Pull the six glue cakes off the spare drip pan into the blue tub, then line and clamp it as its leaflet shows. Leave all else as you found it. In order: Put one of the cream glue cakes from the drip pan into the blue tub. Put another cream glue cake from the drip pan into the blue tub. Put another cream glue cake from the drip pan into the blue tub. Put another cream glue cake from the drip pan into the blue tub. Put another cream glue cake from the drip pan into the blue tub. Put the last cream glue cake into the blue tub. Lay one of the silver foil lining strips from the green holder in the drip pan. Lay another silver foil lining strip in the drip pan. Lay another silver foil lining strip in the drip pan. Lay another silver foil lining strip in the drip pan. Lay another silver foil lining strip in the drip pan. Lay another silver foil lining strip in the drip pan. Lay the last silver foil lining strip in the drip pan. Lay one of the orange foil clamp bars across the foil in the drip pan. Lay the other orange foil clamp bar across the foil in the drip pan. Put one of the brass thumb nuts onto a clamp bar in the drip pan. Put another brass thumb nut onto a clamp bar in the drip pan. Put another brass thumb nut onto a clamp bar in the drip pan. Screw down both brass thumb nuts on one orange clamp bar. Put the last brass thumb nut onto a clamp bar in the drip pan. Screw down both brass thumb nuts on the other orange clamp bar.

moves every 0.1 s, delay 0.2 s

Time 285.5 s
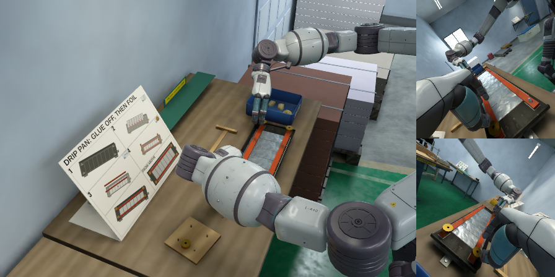C539 R551716552493596472477472407026t517539651i529585655m506586655e662669618 L520719471515596522446527420032t515468652i530415655m505415655e572655367

R505510479t506484504 L478503485t504507502e497498504
R499511478t507484504 L473502497t501511502
R492512481t508484504e489503493 L479494512t496511501
R487513486t509486504 L491489523t491509501
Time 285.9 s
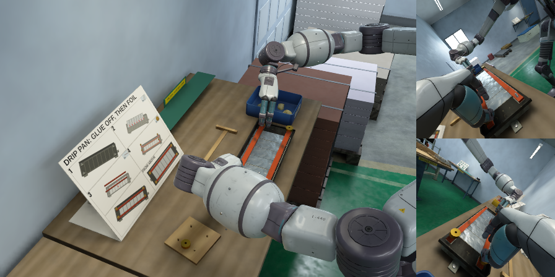C539 R555716547492596474477473407028t517537651i529585655m506586655e667670620 L517719463515596523447528420027t530463653i530415655m505415655e574655363

R484513492t508487503 L506499525t492504500
R484511500 L518512518t496497499
R487497515499500500500t498487502 L521514501t498495499
R495490526t495486502 L517513485t500495500e512500479
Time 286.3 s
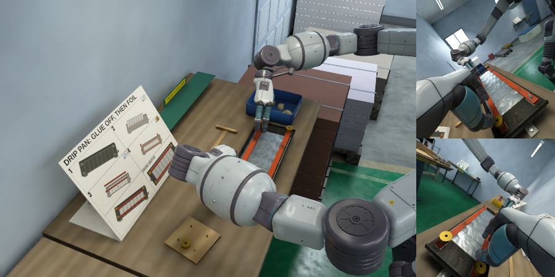C539 R550718542494596474477473406032t530533654i529585655m506586655e661670617 L515716471515596522447527420040t520476654i530415655m505415655e571655369

R507499530t493484502 L505511479t504496501
R518515524t492488500 L494510480t508499502
R519518506t494489500 L484509487t510503502
R513511489t497495500e510503504 L478506497t510508503
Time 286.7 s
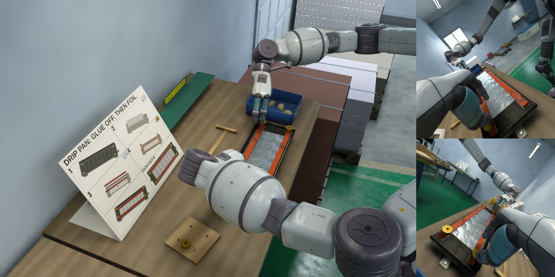C539 R551715551493596473477472407032t524533654i529585655m506586655e662669618 L519718466514597522446526420028t515464652i530415655m505415655e574654362

R503499478t500508499e500498501 L482497510t506513503
R497500478t501510499e494499497 L492491518t500515503
R492502482t501509499 L508501521t497511501
R486500486t498513498 L519511517t497504500
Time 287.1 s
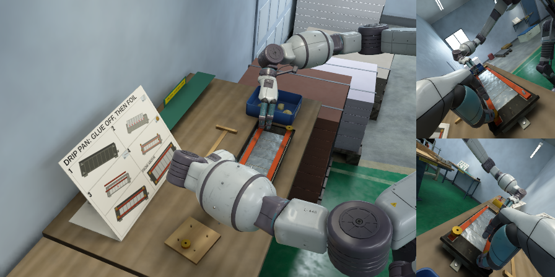C539 R556719547494596473477473407044t522521655i529585655m506586655e667671620 L513717467516596523447528420032t527467654i530415655m505415655e572655367

R482501493t493513498 L521513500t496498499e508501486
R480499502t491510498 L517514484t498494499
R483491514t488508498 L505513477t502492499
R492486523t493500499 L495511478t508495500
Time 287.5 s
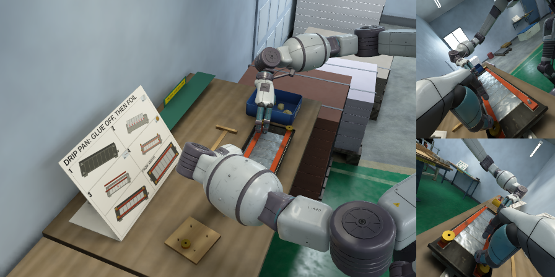C539 R551719542494596473476472407032t528533653i529585655m506586655e662672617 L520717470513597522446525420039t516474653i530415655m505415655e572654366

R498488518t499495501 L495509485t510501502
Rt502494501 Lt510508503
Rt503495501 Lt510511504
Lt511513504
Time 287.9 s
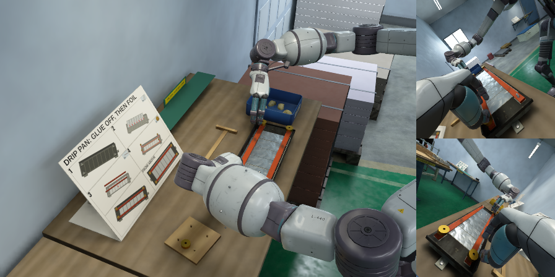C539 R548714550493596473477472407031t519535652i529585655m506586655e660669617 L518718464514596523446527420024t516459650i530415655m505415655e575655362

Lt512514504
Lt512516503
Lt513517503
R499501500 Lt513518503
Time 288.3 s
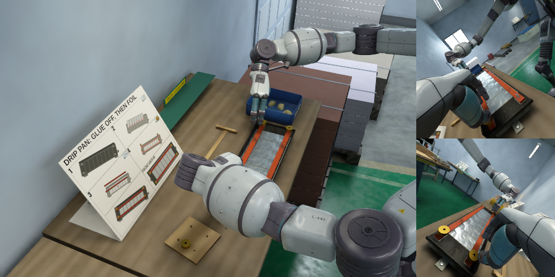C539 R548715549494596473477472407034t521531653i529585655m506586655e660669617 L518718464514596523446527420025t518461652i530415655m505415655e575655362

Lt514518503
Lt514519503
Lt515519503
R499500499 Lt515520503
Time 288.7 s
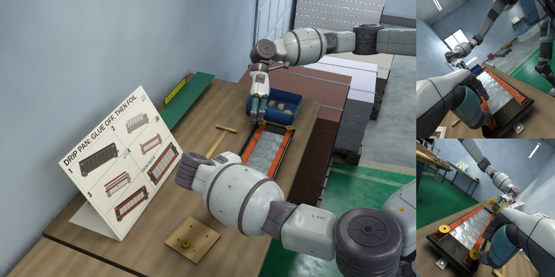C539 R548715550494596473477472407034t521531653i529585655m506586655e660670617 L518718464514596523446527420028t519464652i530415655m505415655e575655362

Lt515520502
R506506504 L494509496t511520502
R516516513e518503509 L484509498
R519517509e520503510 L482504505t508520502
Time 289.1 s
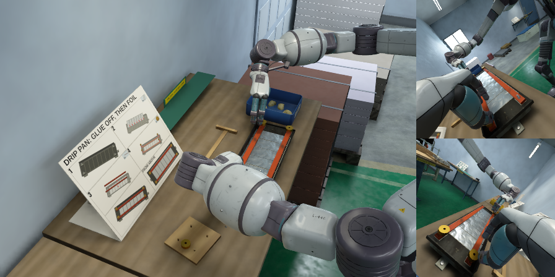C539 R548715549493596473477472407034t521531653i529585655m506586655e660670617 L518718464514596523446527420031t524467653i530415655m505415655e575655362

R516513494t503493502 L489496515t504520501
R509511482t504487504 L502497521t494502500e495498508
R503511478t505485504 L514507521t489488499
R497512479t506483504 L520513507t489485499
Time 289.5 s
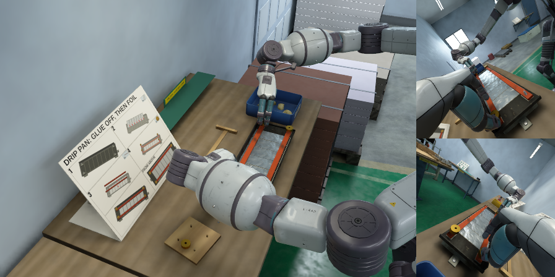C539 R555717550493596474477473407024t518541650i529585655m506586655e666670620 L513716468515596523447528420050t533485655i530415655m505415655e572656368

R491514482t507485504 L521514492t493477498
R485514489t508487503 L512514484t499471498
R481511499t505488503 L499512482t508469497
R484499512t499489501e492497496 L489510488t511472497e500503502
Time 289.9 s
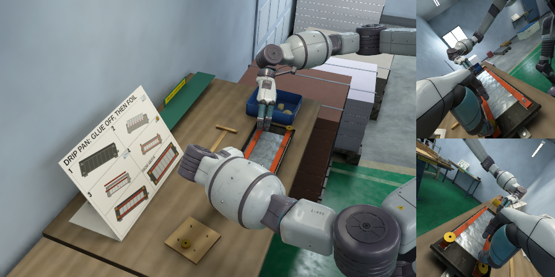C539 R553718542494596474477474406033t524532653i529585655m506586655e663670618 L520717467512597521446524419051t511487653i530415655m505415655e573654364

R491490524t494488501e499491503 L482508498t514478497
R503493531t493485501e510494508 L484500510t513485498
R517510529t492485501e521502511 L492491521t507491498
R521518514t494493500 L505493527t501493498
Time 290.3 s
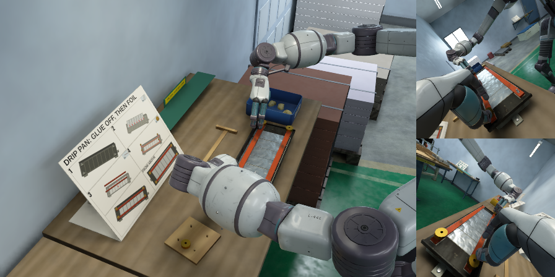C539 R548715547494596473477473407035t527530654i529585655m506586655e659670616 L513719463514596522446526420025t523461652i530415655m505415655e574654364

R518515497t496487502 L518506526t497489497
R511513485t500482503 L521515509t495507502
R504513479t504480504 L517509489t495512503
R497514479t506480503 L506502477t496511502e510496480
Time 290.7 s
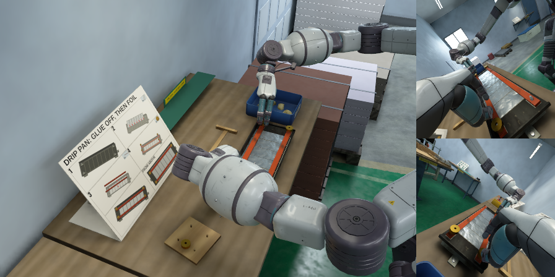C539 R555717550492596474477472407027t515538651i529585655m506586655e666670620 L518719473515596522446527420020t526456651i530415655m505415655e571656369

R490515482t508483503 L494501475t498507501e506495488
R485516489t509486502 L482501483
R482517497t508490502 L473501495t497508501
R485512508t505494502 L476498509t495508501
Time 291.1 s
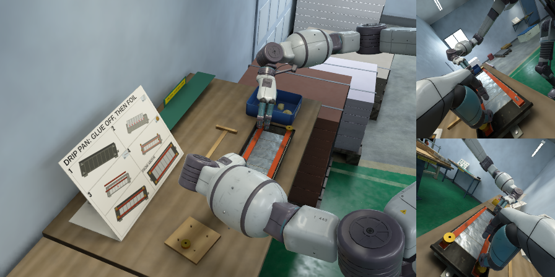C539 R552715543493597475477474406040t519525653i529585655m506586655e663670618 L520720464515596523447528420028t524464653i530415655m505415655e575655362

R491503519t499496501e501500501 L485489520t493507500
R502505525t495494501e512501507 L500494526t493503500
R516514526t493494501e522506510 L515507524t497500500
R522518513t493495500 L523513509t500498500
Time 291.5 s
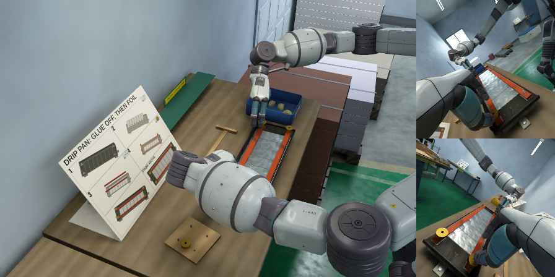C539 R548715548494597475477474406040t528525655i529585655m506586655e659669616 L513717468516596523447528420037t521473653i530415655m505415655e572655367

R518515495t495487502 L521513490t502497500
R510513483t500480503 L508507478e511497480
R504513478t504479503 L493503474t504502501
R497515480t507481503 L482502481t503506501
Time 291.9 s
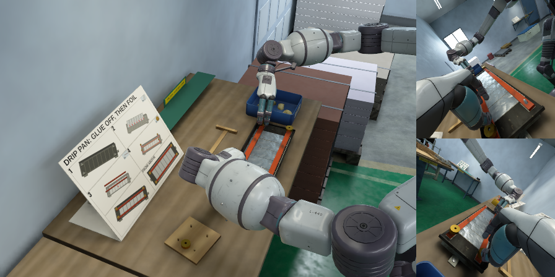C539 R555717550492596474477473407027t515538652i529585655m506586655e666670620 L521720469515596522446527420030t519466652i530415655m505415655e573656365

R490516484t509485502 L474503492t501510502
R484517489t510489502 L476499507t496513502
R481518496t509495501e487508489 L484490520t492510502
R485513507t504499501e492505494 L499495525t491505501
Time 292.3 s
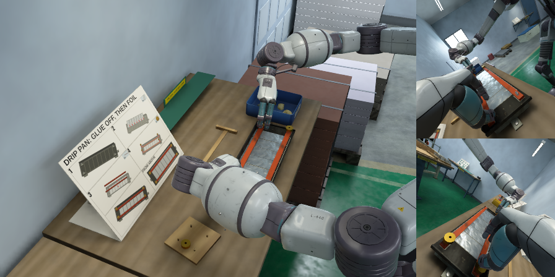C539 R553715543493597476477475406044t519521654i529585655m506586655e663670618 L515719463515596523447528420031t529467653i530415655m505415655e574656364

R492503519t498500501 L513509523t496500500
R503504525t495497501 L520514509t500496499e505502491
R515514524t494497501 L520514491t501495499
R520518511t494500500 L512513480t506492499
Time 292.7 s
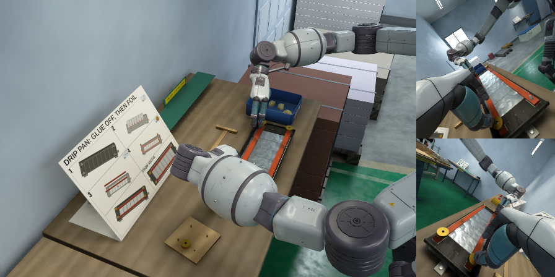C539 R548715548494597475477474406041t528524654i529585655m506586655e659669616 L516717472514596522447526420040t519476654i530415655m505415655e571656368

R517515495 L500512476t512494500
R509513483t499486503 L487509483t512500501
R503513478t502483503e499505497 L476507493t508505502
R496513480t504483503e493504494 L477501498t504509503
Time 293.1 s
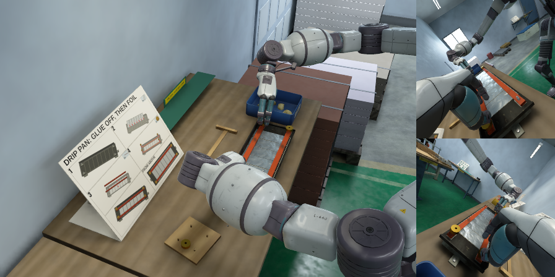C539 R555717550493596474477473407026t518539651i529585655m506586655e666670620 L519719464514596522446526420025t520461651i530415655m505415655e575655362

R489514484t506483503 L483494496t499513504
R485508493t506485502 L489492497t497513503
R483496506t504486502 L490495500t496505501
R488491523t499486502 L492498503t496500499
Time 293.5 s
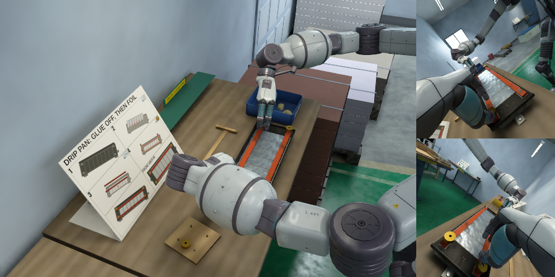C539 R552717543494596474477474406033t522533653i529585655m506586655e663670618 L512717463515596523447528420033t526469654i530415655m505415655e573655366

R498498534t497489501e506496505 Lt497498499
R503504528t497505499e508498505 Lt498498499
R502502512t498510499
Rt498510499
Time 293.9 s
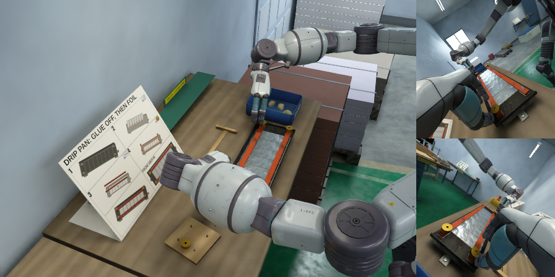C539 R549716553494596473477472407046t524519655i529585655m506586655e662669618 L509716464516596523447528420034t522470653i530415655m505415655e571655368

R500502498t499506499
hold
hold
L501501501
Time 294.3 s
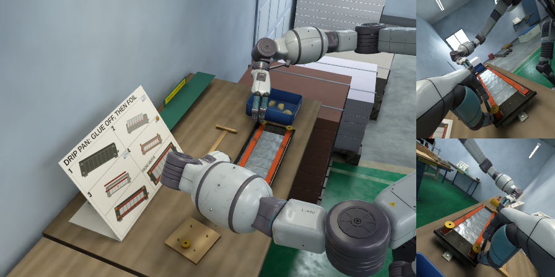C539 R549716554494596473477472407035t521530653i529585655m506586655e663669618 L510716463515596523447528420034t521469653i530415655m505415655e571655368

R502501502 L501502501
hold
hold
hold
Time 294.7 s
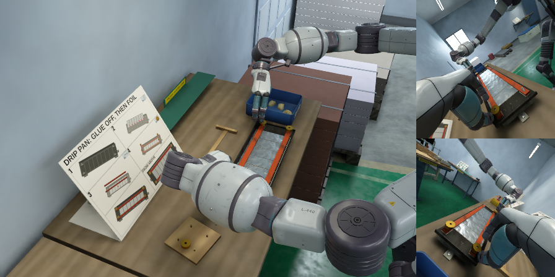C539 R550716555493596473477472407034t521531653i529585655m506586655e663669619 L510716464515596523447528420034t521469653i530415655m505415655e571655368

hold
R508509498 L506498511e498496502
R516516495 L512497522
R515513489 L519506524
R509506483 L522518518
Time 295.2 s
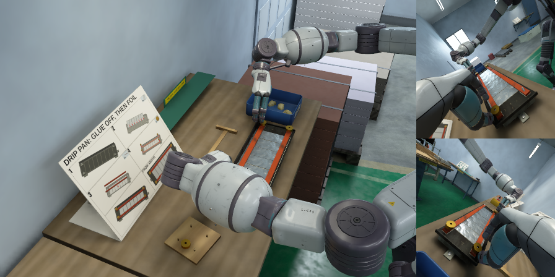C539 R551717554494596473477472407034t521531653i529585655m506586655e664669619 L511716465516596523447528420034t521469653i530415655m505415655e571654368

R503500479 L520515500
R498500478 L515506482
R492501480e489500494 L503501473e509495482
R486501484t498511499 L491502474t502504501e503495492
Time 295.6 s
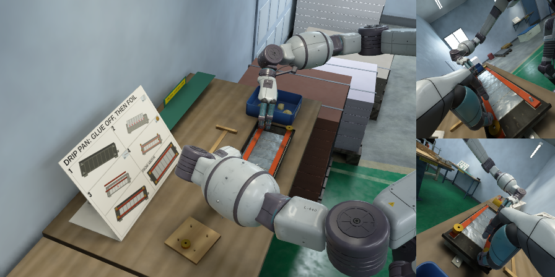C539 R556720549494596473477473407039t522526654i529585655m506586655e667672620 L519720472515596522446527420032t520468653i530415655m505415655e573657367

R480502490t497518498 L479503485t501508502
R478501497t493525497 L473504496t500512503
R481493510t490523497 L478497509t497517503
R489486523t483513497 L490492519t495519503
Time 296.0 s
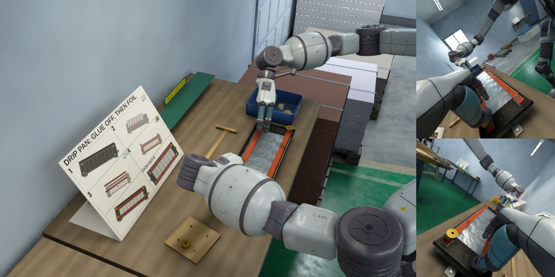C539 R553720544494596474476474407048t533518655i529585655m506586655e662671617 L518719465515596523446528420022t524458651i530415655m505415655e574655363

R506499528t489503499 L507501523t495516502
R520512522t497494501e520503511 L520511519t496508501
R521512504t502489503e517503509 L524515502t496502500e508503487
R514509488t506481505 L519517486t500491500
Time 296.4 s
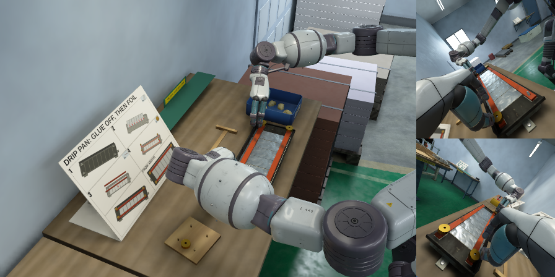C539 R549717550494596473477472407022t519543651i529585655m506586655e662670617 L514717470516596523447528420041t523477654i530415655m505415655e571655368

R505510479t508479505 L505516478t510484501
R500511478t511479505 L494514478t517484501
R494513480t513481504 L485512486t518488501
R488516483t516486503 L479509497t519495501
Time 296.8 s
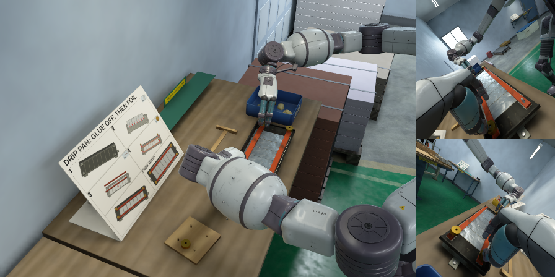C539 R555717549492596474477473407026t513539651i529585655m506586655e667670620 L520717467512597521445524420042t504478652i530415655m505415655e574654363

R484517489t516491502 L483500510t519502502e490501518
R483517497t514498501 L492493520t515506502e492496514
R488510508t508502501 L506500523t510506501e497500506
R497504518t502505501 L517511518t496504501e502505498
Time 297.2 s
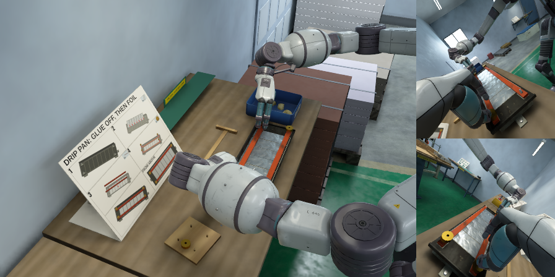C539 R551716544493597476477475406045t523520654i529585655m506586655e661669617 L514718466514596523446527420027t522463652i530415655m505415655e572655367

R509509523t495504501 L520511501t491503500e508503486
R519516521t493500501e524507511 L516506484t491505501e512499479
R520516505t495494501e520506508 L503502475t494505501e510497483
R515513489t497485503e511506503 L491501476t496507501
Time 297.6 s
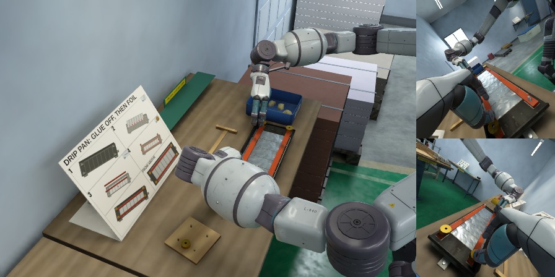C539 R549716550494597474477474406032t531533654i529585655m506586655e662670618 L519720472515596522446527420030t526465653i530415655m505415655e572656366

R508512480t502481503e503506499 L479502485t497511502
R502514477t507482503 L473503494t497516502
R494516479t511485503 L477498496t496520503
R488516484t514492502 L485494495t495520503
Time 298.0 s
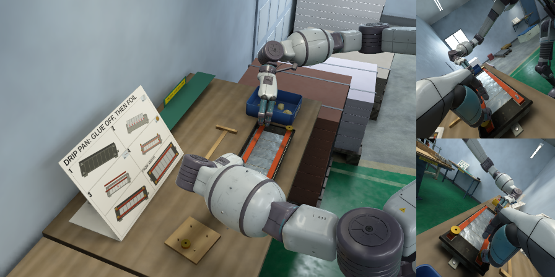C539 R555717549492596474477473406030t514535652i529585655m506586655e666670620 L518719464515596523446528420021t522457651i530415655m505415655e574655363

R485508494t513498501 L488495498t498511501
R485500507t510505501 L489497502t502497500
R492501522t505509500e502502500 L493499503t503492499
R500503530t499509500e509500505
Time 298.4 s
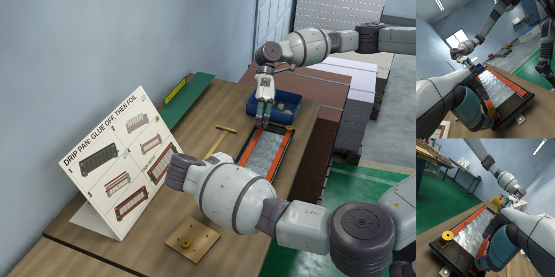C539 R551715545494597477477476406048t524517654i529585655m506586655e661669618 L512717463515596523447528420042t519477654i530415655m505415655e572655367

R504503522t495507499
Rt494505499
Rt495503499 L499501499
hold
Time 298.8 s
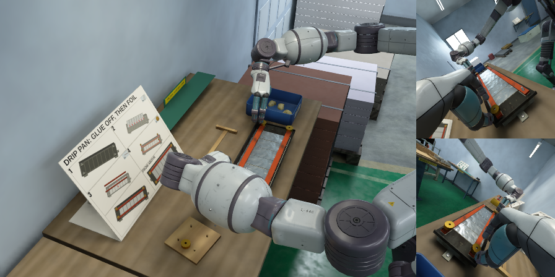C539 R550716554494596473477472407038t526528654i529585655m506586655e663669619 L510716464515596523447528420034t521470653i530415655m505415655e571655368

hold
hold
L491495484497501502500m500501500
L480491466494502504500t500496499i500503499m500502499e499487498
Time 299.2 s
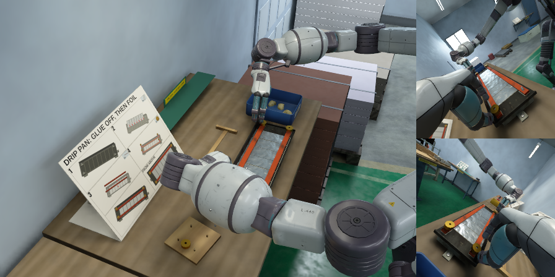C539 R549716554494596473477472407034t522531653i529585655m506586655e663669618 L510716463515596523447528420034t521470653i530415655m505415655e571655368

L475492457493503505500t500499500i500501500m501500500e498484499
L475497456492503506500e498487500
L475498456491503506500m500499500e496489502
L475497457491503506500e496490503
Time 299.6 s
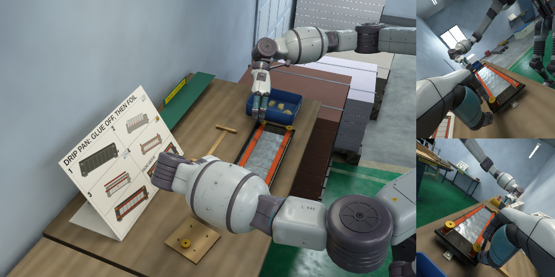C539 R550716554493596473477472407034t522531653i529585655m506586655e663669618 L502713452511598517443520420030t521468653i530417654m506417654e571650367

L475501459491503505500e495492507
L474507462492503505500e493495512
L473521469e490504521
L474530477e488510529
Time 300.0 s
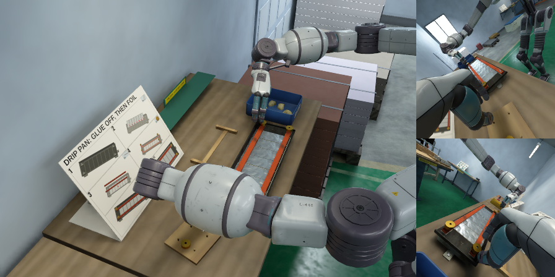C539 R550716554494596473477472407034t522531653i529585655m506586655e663669618 L491712433503600505439506421032t521469653i530416655m506416654e569646368

L484524487498500501500e492509520
L494509496498500501500
hold
hold
